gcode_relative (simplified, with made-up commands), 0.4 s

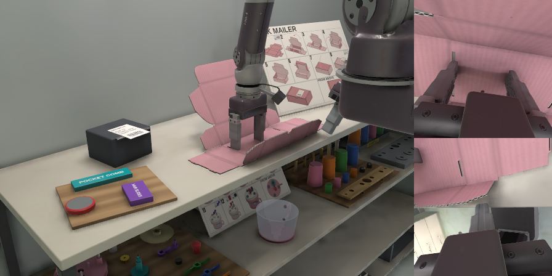R 328 -132 29, 25 43 -87, 1 -90 -44, 0. L 450 61 15, 1 0 -100, 0 -100 0, 80. Base. Camera -221 797 404, 70 -62 -36, -67 -74 -3

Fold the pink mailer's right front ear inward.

T1 G91 G1 X20.6 Y-3.0 Z-1.3 A0.1 B-0.1 C0.8 S0.0
T2 G91 G1 X-0.4 Y0.3 Z0.2 A0.0 B0.0 C0.0 S80.1
